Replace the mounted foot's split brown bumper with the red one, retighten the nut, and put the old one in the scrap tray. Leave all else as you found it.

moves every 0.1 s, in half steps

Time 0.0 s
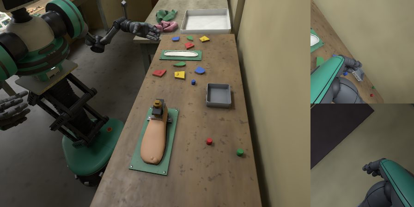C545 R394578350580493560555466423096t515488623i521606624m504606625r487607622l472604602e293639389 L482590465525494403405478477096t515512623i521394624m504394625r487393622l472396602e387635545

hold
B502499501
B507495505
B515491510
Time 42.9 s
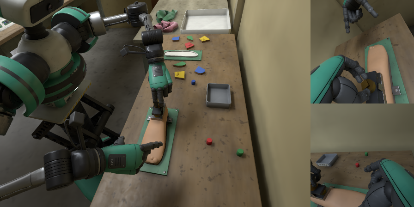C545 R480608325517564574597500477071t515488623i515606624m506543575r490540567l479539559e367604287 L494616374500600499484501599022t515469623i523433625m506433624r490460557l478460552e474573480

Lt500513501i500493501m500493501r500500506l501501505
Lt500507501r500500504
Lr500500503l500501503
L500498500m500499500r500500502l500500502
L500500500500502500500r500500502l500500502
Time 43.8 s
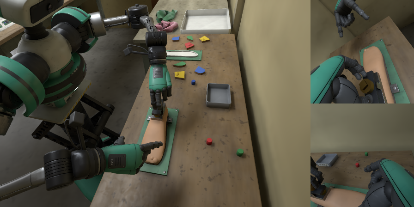C545 R480608325517564574597500477071t515488623i515606624m506543575r490540567l479539559e367604287 L493618374500600499501501600040t515481624i523426625m506425625r490460566l479461560e475575479

L500504500500528500500t500495500i500505500m500505500
L500500500500516500500t500495500i500505500m500505500
Lt500496500i500505500m500505500
L500500500500502500500t500496500i500505500m500505500
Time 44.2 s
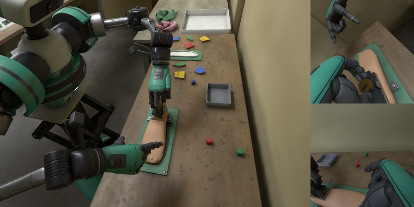C545 R480608325517564574597500477071t515488623i515606624m506543575r490540567l479539559e367604287 L493619374500600499515501599030t515476624i523431626m506431625r490460566l479461560e475577477

L500500500500502500500t500496500i500505500m500505500
L500500500500504500500t500501500i500501500m500505500
L500500502500500500500t500496499i500503499m500502499
L500500502500492500500t500489497i499506498m500504498r500499498l500500498
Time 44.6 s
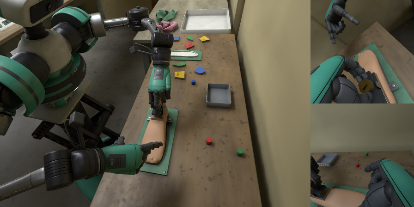C545 R480608325517564574597500477071t515488623i515606624m506543575r490540567l479539559e367604287 L493619374500600499516501599027t516475625i524433626m506434626r490460566l479461560e475577477

L500500502502458500500t501486497i499507498r500500497l501500497
L500498500502426500500t501488497m500505498r500500497
L500498500502408500500r500500497l501499497
L500498500500404500500t502487497i499508498m500506498r500500497
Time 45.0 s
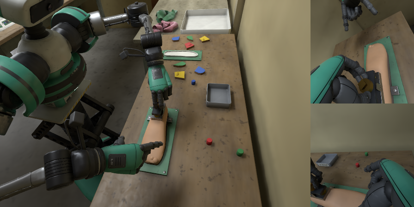C545 R480608325517564574597500477071t515488623i515606624m506543575r490540567l479539559e367604287 L493619374500600500474500597024t514473624i524434625m506434625r490460562l479460557e474572480

L500498500500400500500t503485497i499509498m500507498r500500497l500500498
L500498500502392500500t503483495i499510497m499508497r500500497l500500498
L500498500502384502500l500500498
L500498500502380502500r500499497l500499498
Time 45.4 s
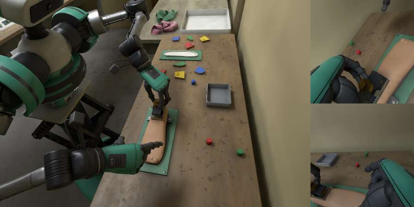C545 R480608325517565574597500477071t515488623i515606624m506543575r490540567l479539559e367604287 L493619374499600500416500554023t514473624i525434625m506436625r491460559l479460554e475567473

L500498498502380500500t504484496m500506498l500499498
L500498498502380500500
L498498498504380502500r499499499l500499499e489474384
L496500496504380504500e473436384
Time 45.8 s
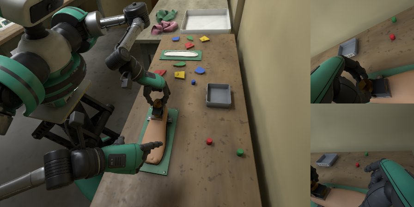C545 R480608325517565574597500477071t515488623i515606624m506543575r490540567l479539559e367604287 L494618374500600499404499472023t515473624i525435625m506436625r490459557l478459552e476565452

L496498496504386502500e462422395
L498494496502426500500t504483495i498509498r500498499e469446428
L498490496502470502500e482468469
hold
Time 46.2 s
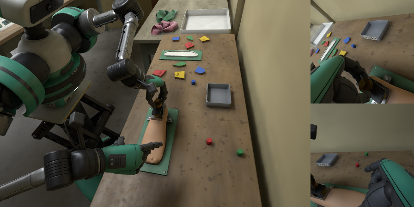C545 R480608325517564574597500477071t515488623i515606624m506543575r490540567l479539559e367603287 L494617374501600500432500427023t515472624i525433626m506435625r490457556l478458551e470554438

Li498511497
hold
Lt502487497
Rt500503501i500498501 L498494500t502485496i497512497
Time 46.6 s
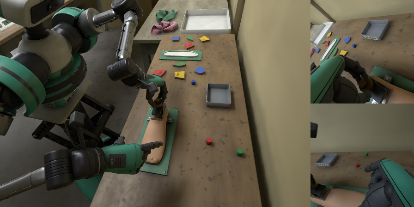C545 R480608325517565574597500477071t515488623i515606624m506543575r490540567l479539559e367604287 L494617374500600500432500427023t516472624i525433626m506435625r490457556l478458551e470553438

Rt500508502i500492502 L500476504500506500500
Rt500511501i500488501 L503458512498516500500
Rt500512500i500489500 L509464533498542500500t502489497i499509497m501503498l500500499
Rt500510500i500493499 L514482555498570498500m501504498e510470608
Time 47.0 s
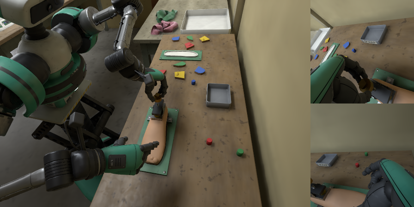C545 R480608324517564575597500477053t515499625i515592626m506543575r490540567l479539559e367604286 L495611376500600499423499437023t516473624i523433626m506436625r490457556l478458551e470549445

Rt500511500i500492500 L517496569500586498500t502486496i499510497
R500498506500498500500 L517504573500590498500t502484495i498510497m500505498
R508494523t500513500i500487500m500500498r500501498l500500499 L517518569500590500500t502483495i498511497e491514649
R518490549500498500500t499500500i500500499m500500499r500501500l500499500 L517534567500590500500e481532646
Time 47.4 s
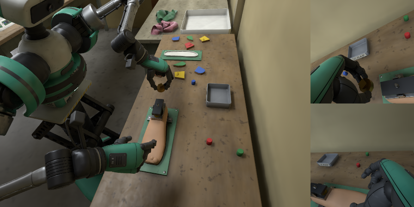C545 R480608327517564575598500478036t515512625i515582626m506543574r490540566l479539559e368603286 L498612391500600500400500494023t516473624i524434625m506436625r490457556l478458550e471548473

R528486576500496500500t500502500i500498500e541466481 L517560565500588500500e472548638
R531490594500494500500t501514498i501484498r500500499l500500499e557482488 L517584565498584500500e467562623
R531502598t503535491i504463490m500500497r500500497l500501498e562514501 L516594557498576500500e467560597
R527516594500498498500t500498500i500502500m500500501r500499500l500500501 L513592545498564498500e471550568
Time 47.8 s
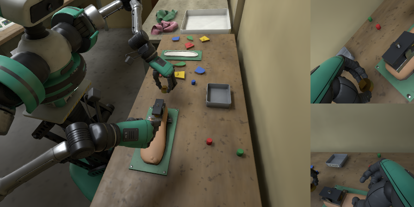C545 R486607344514565575598500481009t516528623i517563623m506543573r490540565l479539558e378599284 L500627403500600500415500552023t516473624i524434625m506436625r490457556l478458550e465559498

R519532587t499486502r500500501 L508578527500542500500
R514538575i497521504r500500502 L505560514500520500500
R510536557 L502546504
R507526542500500500500 L502536500
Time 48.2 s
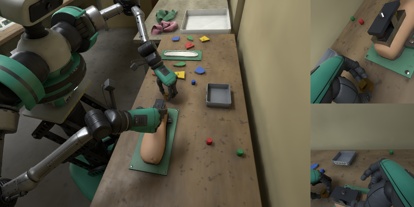C545 R490614359514564575598500481031t515515625i515578625m506543575r490540566l479539560e387609289 L501641407500600500427500568023t516473624i524434625m506436625r490457556l478458550e463566502

R504512524i500501500 L500518500
R501504508 L500506500
hold
hold
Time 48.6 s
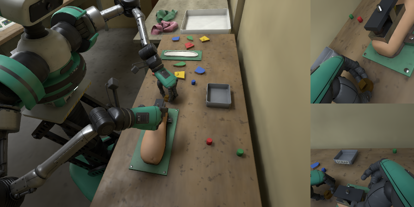C545 R490616362514565575598500482032t515514625i515579625m506543575r490540566l479539560e388611290 L501644407500600500426500568023t516473624i524434625m506436625r490457556l478458550e464567502

hold
hold
R497518510500504500500t500501500i500499500 Lt501492498i499506498m500503499
R496536522500508500500t500503500i500497500 L500498500t501500500i500500501m500501500
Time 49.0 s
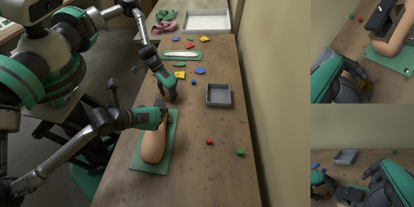C545 R490617363515565575598500481032t515514625i515579625m506543575r490540566l479539560e388611290 L501644407500600500426500568023t516473624i524434625m506436625r490457556l478458550e464567502

R498538528t500505500i500495500 Lt500501500i500499500m500499500
R500528526t500505500i500495500 Lt500501500i500498500m500498500
R501516516t500505500i500495500 Lt500501500i500498500m500497500
R500506506t500504500i500495500 L500494500t500502500i500497500m500497500
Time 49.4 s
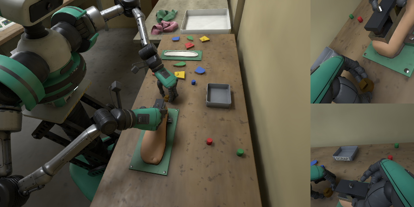C545 R490623368517565575598500478024t515520625i515574625m506543574r490540566l479539560e388615293 L501644407500600500426500568028t516475624i524431626m506434625r490457556l478458550e464567502

Rt500504500i500495500 L498472502496498502500t500508500i500492500m500491500r500502504l500501503
Rt500504500i500495500 L500448506490494507500i500492499m500491500r500501504
Rt500505500i500495500 L503430514475484518500t499506500r500502507l501502506
Rt500505500i500495500 L505426520464474529500i500498500m500497500r500500504l501501503
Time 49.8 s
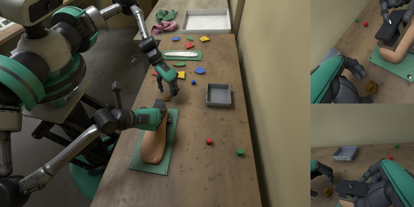C545 R490623368517564575598500478017t515524625i515569626m506543574r490540566l479539560e388616293 L502635408495599491423501564044t516483624i524423625m506424625r490459560l478460554e460565506

Rt500506498i500493498m500500499l500500499 L505438520464474529500r500500503e463498541
Rt501519494i502480493m500500497r500500497l501500498 L503458514473480520500r500500502l500500502
Rt503531488i505469487l501500497 L500480506485490511500r500500502
Rt504534487i506467486m500500497r500500497 L500492500r500500502
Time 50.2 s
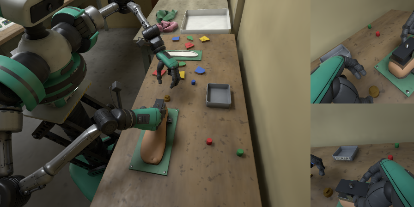C545 R490623368517565575598500478014t515526624i515567625m506543572r490540564l479539558e388616293 L502625410483594470414501551046t515484624i524423626m506423625r490459564l478460557e454565513

Rt504534487m500500497r500500497l501500497 Ll500500502
Rm500500497r500500497 Lr500501501
Rm500500497r500500497l501500497 Lr500501501l501500501
Rm500500497r500500497 Li500499500
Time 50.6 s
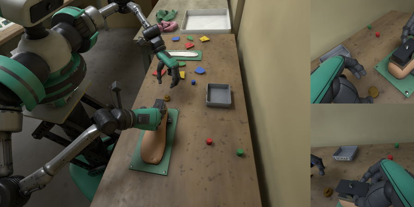C545 R490623368517565575598500478014t515526624i515567625m506543568r491540561l480539555e388616293 L502625410482594470414500551046t515484624i524423626m506423625r490459566l478460559e454565513

Rm500500497l500500498 Lt500505501i499493501m499508497
Rm500500497r500501497l500501498 Lt500515501i496483501m498525482
Lt500523500i494477499m499529467
Rm500501498l500501499 Lt501522498i494480497m501522457
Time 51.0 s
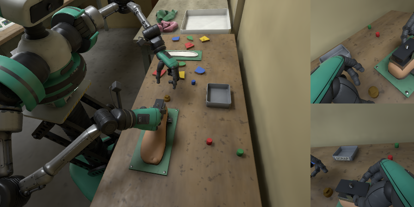C545 R490623368517565575598500478014t515526624i515567625m506543565r491541557l479540552e388616293 L502625410482594470414500551057t515498626i520406627m505448606r490460566l479460559e454565513

Lt500514497i495489497m501509472
Rm500501498r499501499l500501499 Lm501502485
Lm501500495
Lt500501500m500500497
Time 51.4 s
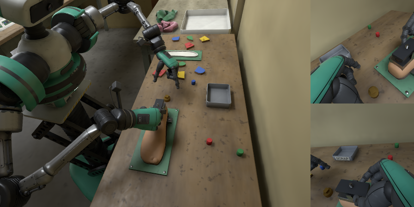C545 R490623368517565575598500478014t515526624i515567625m506545563r490541556l479541551e388616293 L502625410482594470414500551072t515512623i515395624m506456576r490460566l479460559e454565513

Rr500502499l500501500
Lt500493502i500506502
R500490500 Lt500488502i500513502
R500478500 Lt500488501i500516501
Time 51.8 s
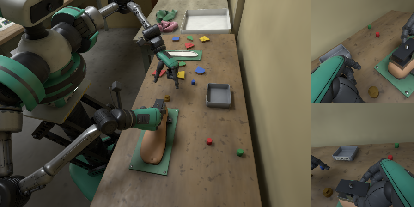C545 R490623368517565575598500478014t515526624i515567625m506545562r490543556l478542551e389616293 L502625410482594470414500551062t515506625i515401625m506456575r490460566l479460559e454565513

R500468500 Lt500489500i500512500
R500466500 Lt500490500i500510500
R500458494 Lt500489500i500512500
R497448484 L500498500500498500500t500489500i500511500
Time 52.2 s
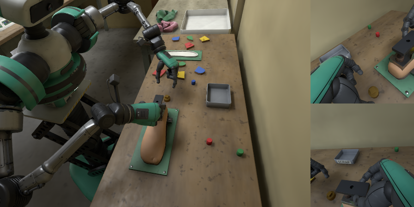C545 R490616367517565574598500478014t515526624i515567625m506545562r490543556l478542551e391614292 L502625410482594470414500551040t515492625i515418626m506456575r490460566l479460559e454565513

R492458450 L493490486492490503500t500490500i500510500
R488480415e447452466 L486478471481482507500t500491500i500505500
R486496389e427442465 L478468453469472510500t500500499i500503500
R483500383e426436469 L476466444463466513500t501490498i501514497m500500498r500500498l500500499
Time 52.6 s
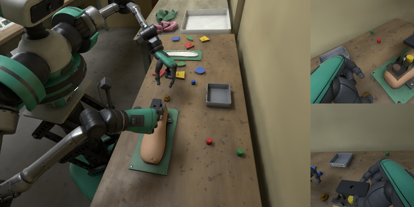C545 R488611352517565574598500478014t515526624i515567625m506545562r490543556l478542551e382605286 L500621404483588457409502541025t515482625i515427626m506457574r490460566l479460559e454566513

R486498389e436438477 L476476442463466513500t500498500i500502500m501500500r500500501l500501500
R486500397500502500500e451460490 L482488443465468513500t500499500i500499500m500500501r500500501
R490498419e466484499 L488496449471472510500t499501501i499494501m500500501
R492500442 L491502459477476508500t500499500
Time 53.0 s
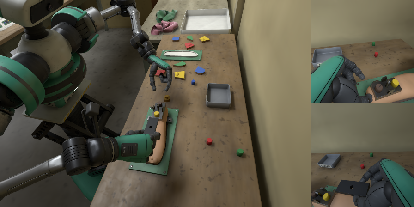C545 R485610331518565574597500477014t515526624i515567625m506545562r490543556l478542551e371596283 L496617391488574434402501520022t515479624i516429625m506457574r490460566l479461559e458570510

R496500470 L494504474484486505500
R497500488
hold
hold
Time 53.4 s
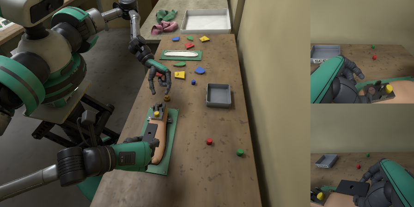C545 R485610327518564574597500477014t515526624i515567625m506545562r490543556l478542551e370597284 L495618388490569428401500514021t515478624i515428625m506457574r490460566l479461559e459573508

hold
hold
L497516490t500499500i500501500
L495530480t500495499i500505499m500500499r500500499
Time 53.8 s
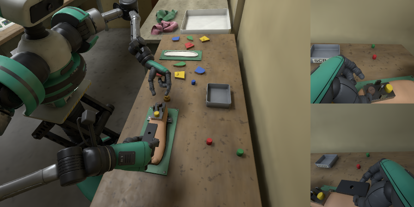C545 R485610327518565574597500477014t515526624i515567625m506545562r490543556l478542551e370597284 L495620387490569428401500514020t515478624i515429625m506457574r490460566l479461559e460573508

L494534474t500499500i500501500m500499500r499500500
L496528476t500497500i500503500m500500499r500500499
L497524480t500500501i500500501m500500501r500500501
L497518484t500497500i500504500r501500500
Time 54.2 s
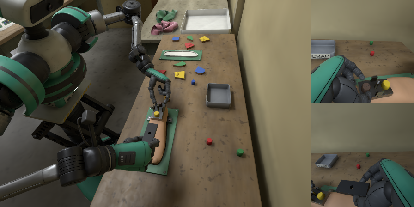C545 R485610327518565574597500477014t515526624i515567625m506545562r490543556l478542551e370597284 L494626382490569429401500514016t515475624i515431626m506457574r490460566l479461559e463577503

L497510490t500496500i500505500r500500501
L500504496t500496500i500506500r499500500
Rt503534486 Lt500501500i500505500
Li500506500
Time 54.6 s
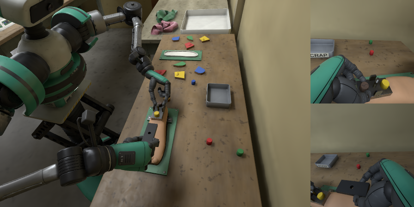C545 R485610327518565574597500477014t515526624i515567625m506545562r490543556l478542551e370597284 L494627381490569429401500514010t516472624i515438626m506457574r490460566l479461559e464578502

Li500506500
Li500504500r501500500
Lt500496499i501504498m500500499r501500499
Lt500491498i501508496m500500497r500500497l500499498
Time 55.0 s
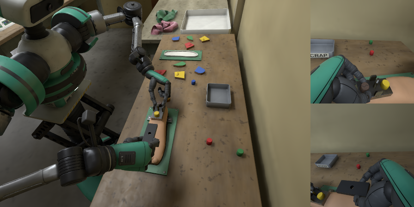C545 R485610327517564574597500477014t514527624i515567625m506545562r490543556l478542551e370597284 L494627381490569429401500514009t516473624i516441625m506456574r490460566l479461559e464578502

Lt500487497i502512495l501500497
L498496500t500493499i501507498m500500497r500500497l501499497
L498484500t500496499i501504499m500500497r500500497l501499498
L498468500m500500497r500500497l500500498
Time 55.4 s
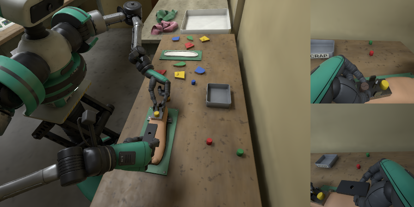C545 R485610327517564574597500477014t514527624i515567625m506545562r490543556l478542551e370597284 L494625381490569429401500514008t515472624i516441625m506456570r490460562l479460556e464578502

L498448500m500500497r500500497l500500498e498468504
L506436504502498500500m500500497r500499498l500499498e498458502
L533438512506492502500
L562454521510484503500m500500498
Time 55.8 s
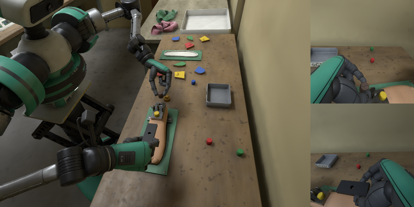C545 R485610327518564574597500477014t514527624i515567625m506545562r490543556l478542551e370597283 L498613383493571430400499510008t515472624i516441625m507456567r490459559l479459553e464571502

L588478529514478503500r500499499
L605498534516474503500e511480481
L611506536516472503500e514482475
L613508538516472503500t501494499i500506498e518484467
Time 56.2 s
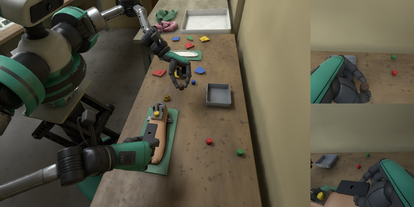C545 R485610327518565574597500477014t514527624i515567625m506545562r490543556l478542551e370597284 L520613390503578438400497491008t515472624i516441625m507456566r490459559l479459553e466566499

L611508536518472503500t501493499i500508498m500499499r499499499l500500499
L611510536518472503500t501491498i501509497m500499498r499499498l500499498
L609518534518470503500t501490498i501510497m500499498
L605532532516470503500t501489497i502511496m500500498r500499498e526500440
